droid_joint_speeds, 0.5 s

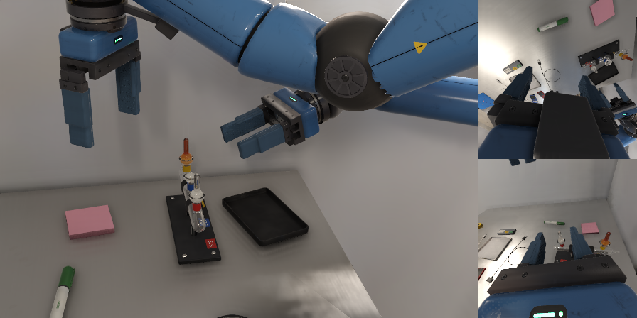R joints -7 4 87 67 -46 107, 594 -5 192, 62 74 -27, 77 -64 0, 50. L joints 0 49 65 0 -114 0, 682 216 302, 0 0 -100, 0 -100 0, 94. Torso joints 830. Camera 255 813 648, 33 -81 -48, -92 -40 3

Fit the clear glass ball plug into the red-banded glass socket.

done
